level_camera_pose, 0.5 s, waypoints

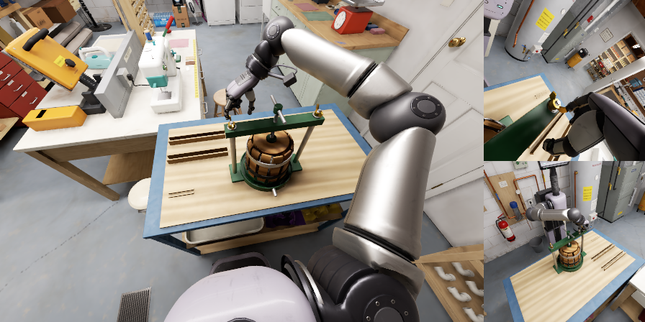R -7 321 386, 0 100 0, -94 0 -34, 36, tips 13 8 104, 12 76 105, 6 37 62, -8 33 55. Base. Head -10 56. Camera 1489, 0 83 56, 100 0 0
R498580346500600500406500466036t500500500i500500500m500500500r500500500 B500500500 E500500

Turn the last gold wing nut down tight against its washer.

R505580342500600500411500455032i500492501r500501499
